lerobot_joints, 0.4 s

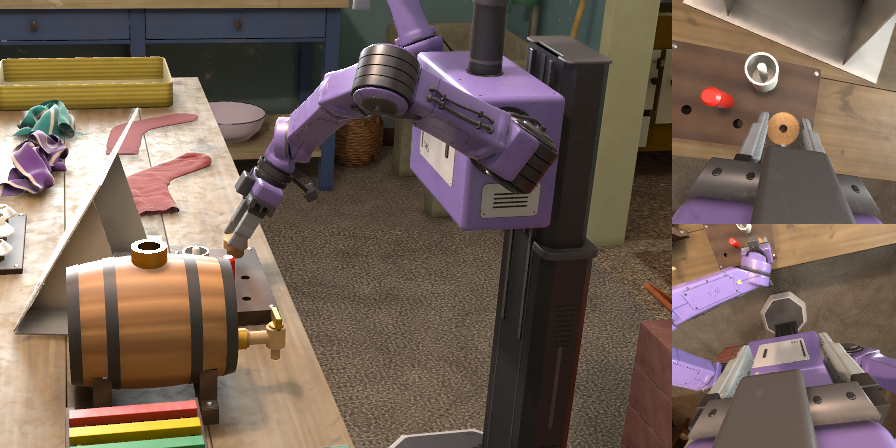R joints 161 20 79 81 96 147 -171, 291 -42 500, 0 0 -100, 0 -100 0, 94. L joints 124 13 53 110 -83 -63 116, 506 13 77, 49 -1 -87, -1 -100 1, 43. Torso joints 658. Camera 777 1874 874, -22 -90 -38, -97 22 4
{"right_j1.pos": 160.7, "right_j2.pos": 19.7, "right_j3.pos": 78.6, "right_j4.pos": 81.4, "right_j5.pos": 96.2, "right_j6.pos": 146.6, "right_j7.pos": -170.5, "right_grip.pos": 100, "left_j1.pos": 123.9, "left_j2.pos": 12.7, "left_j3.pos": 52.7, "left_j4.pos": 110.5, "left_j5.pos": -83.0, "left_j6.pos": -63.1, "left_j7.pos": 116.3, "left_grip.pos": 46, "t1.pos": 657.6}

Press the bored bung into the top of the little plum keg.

{"right_j1.pos": 160.5, "right_j2.pos": 19.8, "right_j3.pos": 78.7, "right_j4.pos": 81.6, "right_j5.pos": 96.4, "right_j6.pos": 146.3, "right_j7.pos": -170.1, "right_grip.pos": 100, "left_j1.pos": 132.0, "left_j2.pos": 26.3, "left_j3.pos": 54.2, "left_j4.pos": 114.6, "left_j5.pos": -73.8, "left_j6.pos": -67.1, "left_j7.pos": 103.4, "left_grip.pos": 37, "t1.pos": 658.8}
